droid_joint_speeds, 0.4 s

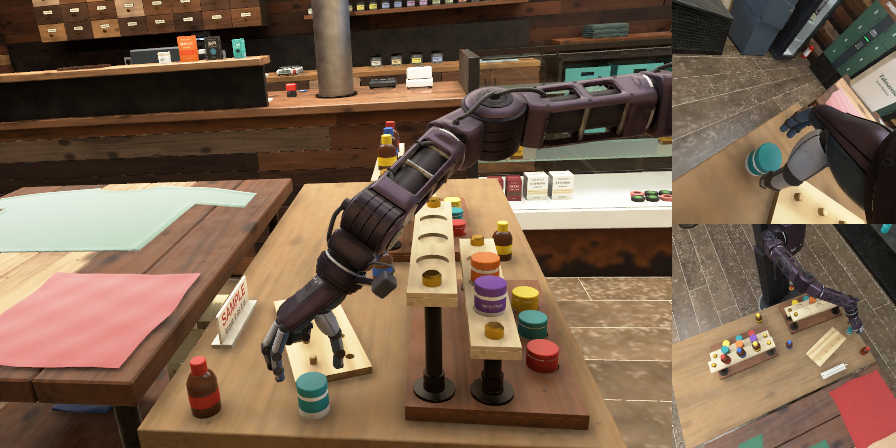R joints 90 14 -114 54 73 -46 56, 689 -71 71, -1 0 -100, 100 -2 -1, 62, tips 13 2 105, 20 77 106, 5 76 105, -8 34 55, -18 33 50. Torso joints 625. Base. Camera 742 529 477, -16 -93 -34, -98 19 -7

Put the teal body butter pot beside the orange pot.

[-0.01, 0.00, 0.00, -0.01, 0.00, 0.00, 0.00, 0.23, 0.000, 0.000, 0.000, 0.000, 0.000, 0.000, 0.000, 0.000, 0.000, 0.000, 0.000, 0.000, 0.000, 0.000, 0.000, 0.000, 0.000, 0.000, 0.000]
